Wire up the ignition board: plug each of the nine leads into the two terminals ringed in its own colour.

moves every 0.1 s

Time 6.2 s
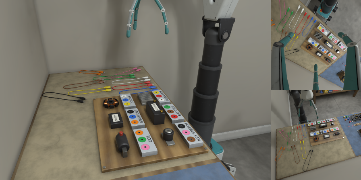C527 R506542466500600500537500407175t500404700i583548700m417548700e482479553

R502499499t500502500i498499500m502499500
Rt500507500i493496501m507496501
Rt500525505i477487506m523487506
Rt500530506i474485506m526485506
Rt500530505i474485505m526485505
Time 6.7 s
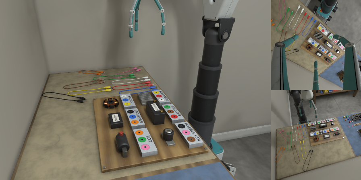C527 R506542466500600500537500407133t500427704i563537705m437537705e482479553

Rt500530502i474485502m526485502
Rt500528500i474485500m524486500
Rt500523498i476486498m520489498
Rt500516497i482490497m514492497
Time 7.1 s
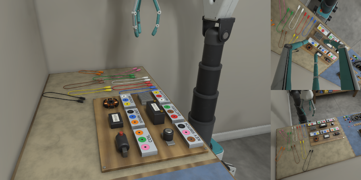C527 R506542466500600500537500407061t500463705i531518706m467519706e482479553

Rt500511496i487493496m510494496
Rt500510496i490495496m509495496
Ri493496496m507496496
Rt500503498
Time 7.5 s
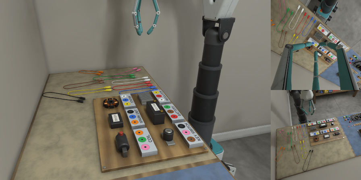C527 R506542466500600500537500407032t500477700i517510701m479512701e482479553

Rt500501499
hold
hold
hold
R502499499
R503498499
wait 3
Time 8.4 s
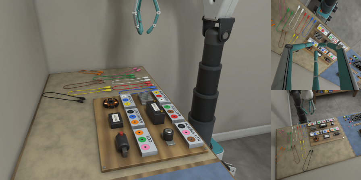C527 R506542466500600500537500407028t500478699i515509700m481511699e482479553

hold
R501502499e500507501
R501508499e500519501
R502517499e500533500
R502526500e500543500
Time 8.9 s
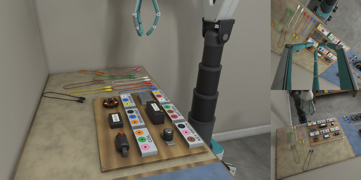C527 R506543465500600500537500407028t500478699i515509700m481511699e482484553

R502533500e501547500
R502532500e501544501
R501529499e501539500
R501526499e501536500
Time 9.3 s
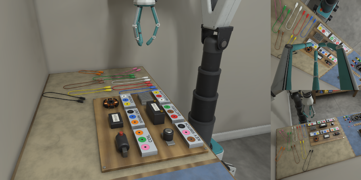C527 R506554466500600500537500407028t500478699i515509700m481511699e482498552

R501523499e500533500
R502519499e500532500
R502512500e500524500
Re500515501
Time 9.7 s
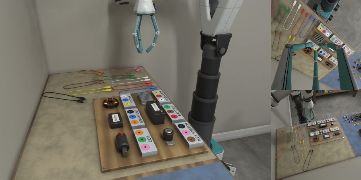C527 R506562466500600500537500407028t500478699i515509700m481511699e483508552

R501500499
hold
hold
B501502501
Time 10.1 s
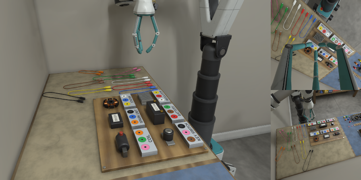C527 R506562465500600500537500407028t500478699i515509700m481511699e483510551

B503508503
B506518506
B509530509
B513540512
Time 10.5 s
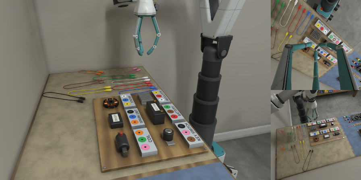C527 R507562455500600499539499408028t500478699i515509700m481511699e482510541

B515549515
B517555518
B519559520
B520561521
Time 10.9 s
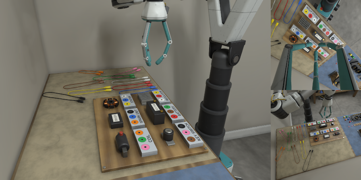C527 R514562423500600500544500410028t500478699i515509700m481511699e483510509

B520563521
B520562521
B519559520
B518554518
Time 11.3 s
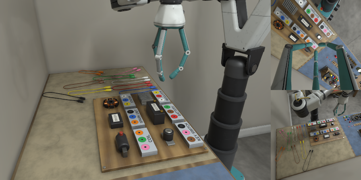C527 R521562390500600500549500413028t500478699i515509700m481511699e486510476

B516548516
B513540513
B509531510
B506520507
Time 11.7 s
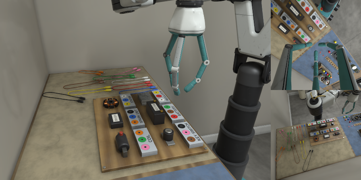C527 R528562370500600500552500415028t500478699i515509700m481511699e488510454

B503509503
hold
hold
hold
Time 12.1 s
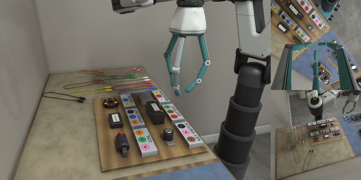C527 R527562370500600500552500415028t500478699i515509700m481511699e489510452

hold
hold
hold
hold
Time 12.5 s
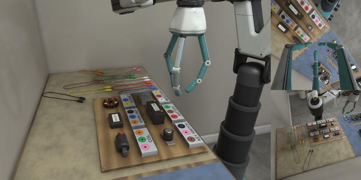C527 R527562370500600500553500415028t500478699i515509700m481511699e489510450

hold
hold
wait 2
R501500499
R501501498499502499500
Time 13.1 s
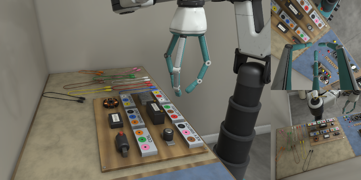C527 R527562369500600500553500415028t500478699i515509700m481511699e489510450

R500503496498504498500
R499505494496506497500e498504510
R497507492495507496500e498506512
R496509491494509495500e497507517
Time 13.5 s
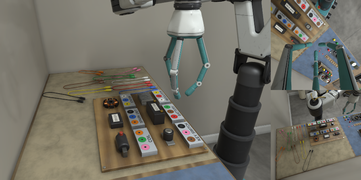C527 R527564368503600496548495412028t500478699i515509700m481511699e489511452

R494511489492511493500e498509518
R492513487491513492500e498510520
R489513485490514492500e498512523
R486514484489516491500e498512526
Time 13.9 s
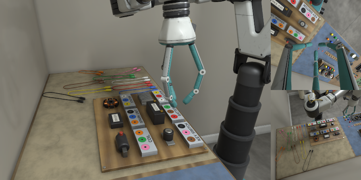C527 R524568363510599486535484408028t500478699i515509700m481511699e488514458

R483515483487518491500e499513529
R479516482486520490500e499513533
R475516483485521490500e500514536
R469516484484522489500e501514538
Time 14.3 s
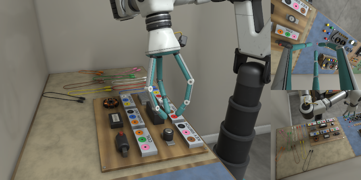C527 R518573356516594469512467406028t500478699i515509700m481511699e488518467

R464515486483523489500e503516540
R459515489482524489500e505516542
R455515493482524490500e506514545
R451514498481525490500e508514547
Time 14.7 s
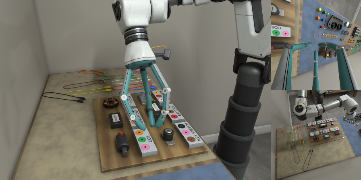C527 R505578351516584448482450415028t500478699i515509700m481511699e489523480

R447513504480525490500e510513549
R443511511479524491500e512510551
R441510519479523492500e515509552
R441508527478523493500e517507553
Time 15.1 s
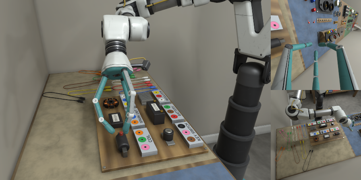C527 R486581352507568427455437437028t500478699i515509700m481511699e492526496

R443507535478522493500e519505553
R445504544477520494500e521501554
R450500546477515498500e521499549
R457495545477509505500
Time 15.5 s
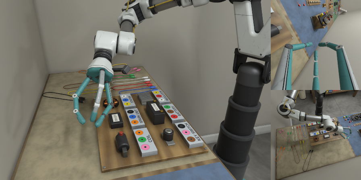C527 R466582364493548413439428466028t500478699i515509700m481511699e499527513

R464491544477504512500
R470486541477500519500
R478480528477495530500
R487473510478491544500e502507499
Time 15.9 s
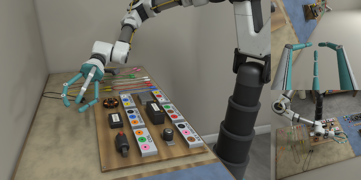C527 R453576377485522404454412487028t500478699i515509700m481511699e504527523

R496469498478489554500e496512486
R503467494477490560500e493514479
R511468498476491562500e493515477
R518470504474494562500e493515475
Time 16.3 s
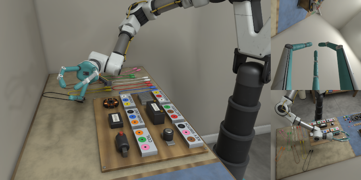C527 R453564376494490401516402509028t500478699i515509700m481511699e503531517

R524472510473495561500e495516476
R530475515471497558500e495514475
R534475517478490545500e494507481
R535475516491480527500e493495489
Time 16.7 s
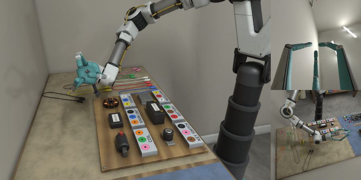C527 R463555381515464408569437536028t500478699i515509700m481511699e501535510

R534478515508472512500e492485497
R531488517521470504500e493480502
R526499520530472501500e494479504
R520508523535477501500e494477505
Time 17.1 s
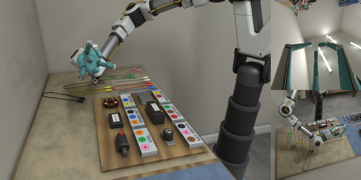C527 R475551386547480414562437548028t500478699i515509700m481511699e499530511

R512516526539482501500e495478505
R505522530541487501500e495479504
R498526534543492500500e496481504
R490529538544497501500e497481504
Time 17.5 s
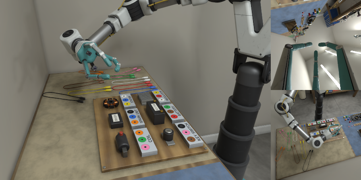C527 R478560396561517423555421526028t500478699i515509700m481511699e497522513

R483529542545502501500e497482504
R477528545544507502500e497483504
R472527547543511502500e499483505
R469524549541514503500e499483505
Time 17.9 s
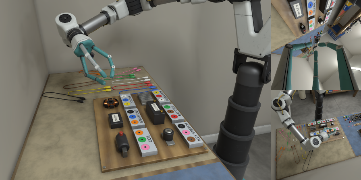C527 R471572412557553437556419482028t500478699i515509700m481511699e497516516

R466521551539517504500e498484504
R464517552537519504500e500488504
R463513552534521505500
R464510551531521505500
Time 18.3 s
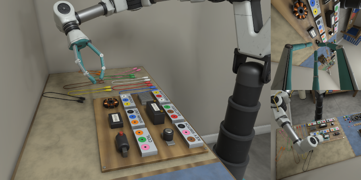C527 R458581430543578455550438440028t500478699i515509700m481511699e497511518

R465507550529522506500
R468504549526521506500e500491503
R469501547524521506500e500493502
R472498544521520506500e500494502
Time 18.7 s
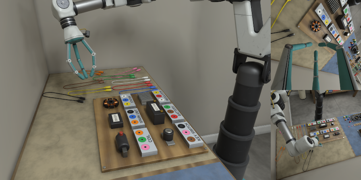C527 R446584447529592472535463414028t500478699i515509700m481511699e498507519

R475497540519519506500e502494503
R478496536516517506500
R482495532514515505500
R485495528511513505500
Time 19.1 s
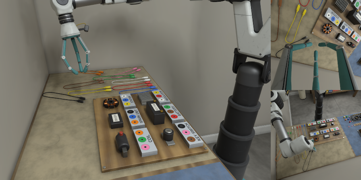C527 R437583461519597485518482403028t500478699i515509700m481511699e498505521

R488496523509511504500
R491496518507509503500
R494496512505506502500
R497497507
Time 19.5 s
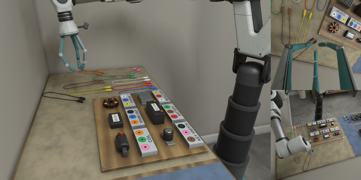C527 R433583468514599492507491401028t500478699i515509700m481511699e498504521

R500498503502502501500
hold
hold
hold
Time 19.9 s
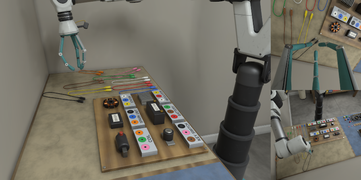C527 R432583469513599494506493400028t500478699i515509700m481511699e499503521

hold
hold
R502498499
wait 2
R502507499
R502518499
R501532499
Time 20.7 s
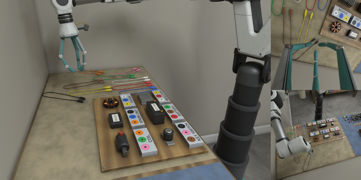C527 R432586469513599494506493400028t500478699i515509700m481511699e498504521

R501542499
R501546499
R501545499
R501540499
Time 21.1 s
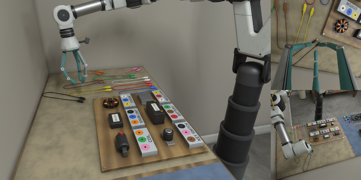C527 R432601469514599494506493400028t500478699i515509700m481511699e498509519

R501534499
R501526500
R502519500
R502511500
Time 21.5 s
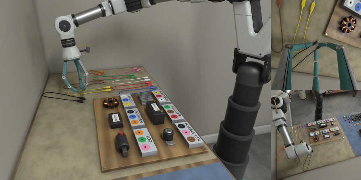C527 R432610469514599494506493400028t500478699i515509700m481511699e497514517

hold
hold
hold
hold
R502504500
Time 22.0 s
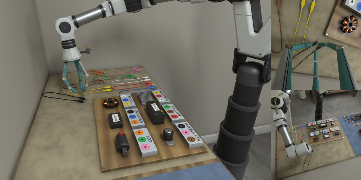C527 R432611469513599494506493400028t500478699i515509700m481511699e497514517

R502511501
R502516501
R502517501
R502515500
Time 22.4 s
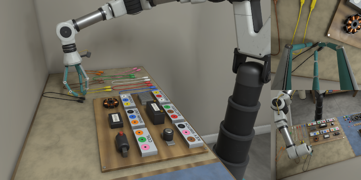C527 R432616469513599494506493400028t500478699i515509700m481511699e497516516

R502512500
R502509499
R501505499
hold
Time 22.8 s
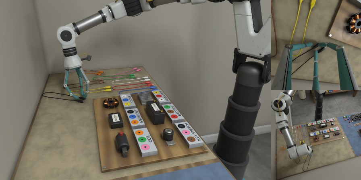C527 R432620469513599494506493400028t500478699i515509699m481511699e497518515

R502500500
R502500500
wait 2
R502498500
R502497500i500499501
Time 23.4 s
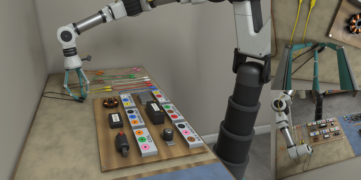C527 R432620469513599494506493400028t500478699i515509699m481511699e497518514

R501498500
R501500500i501499501
R503502499i501499500
R504503498i500499499
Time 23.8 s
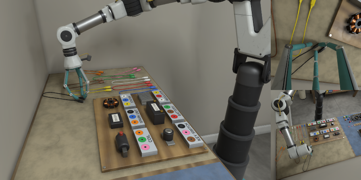C527 R432620469513599493506493400028t500478699i515508700m481511699e497518514

R505503498
R505503499
R505503499
hold
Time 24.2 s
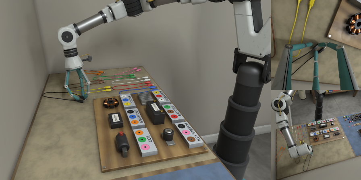C527 R433621469513599493506493400028t500478699i515508698m481511699e497518515

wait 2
Rt500503501m503498501
hold
Rt500503501m503498501
Rt500505500m505497500
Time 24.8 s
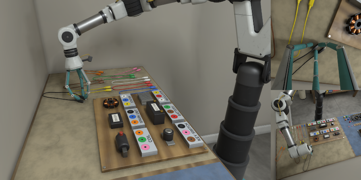C527 R433621469513599493506493400024t500481700i515508698m484509700e497518515

Rt500505499m505497499
Rt500506499m505497499
Rt500505499m504498499
Rm505497499
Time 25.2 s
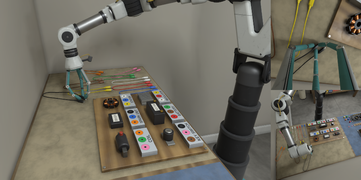C527 R433621469513599493506493400016t500487700i515508698m488507700e497518515

Rt500503500m505497499
Rt500504500m505497499
Rt500505499m506496498
hold
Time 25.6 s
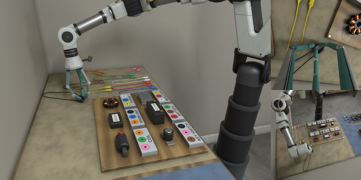C527 R433621469513599493506493400015t500489700i515508698m489507700e497518515

Rt500505498m506495497
hold
R502498500
R502492500
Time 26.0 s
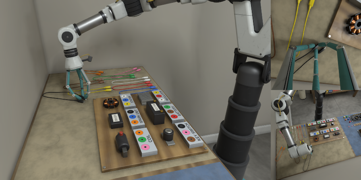C527 R433621469514599493506493400014t500489700i515508698m489507700e497518515

R501485500
R499479501t500500499m501498500
R499479501m502497500
Rm502495500
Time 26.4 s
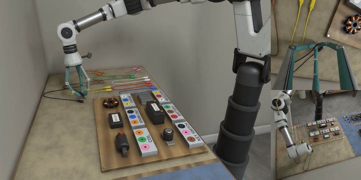C527 R432616469513599493506493400015t500488699i516508699m489507700e497516516

Rt500501500m504494499
R501497500t500503501m504494498
Rt500503501
hold
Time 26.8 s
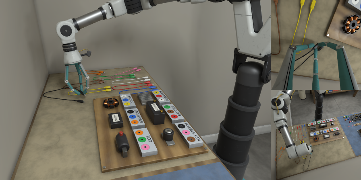C527 R432615469513599494506493400015t500487701i516508699m490504700e497516516

Rt500502498i496499500m501501499
Rt500501499i496499501m501502499
Rt500500499m501503499
Rt500502499i497499501m502501499
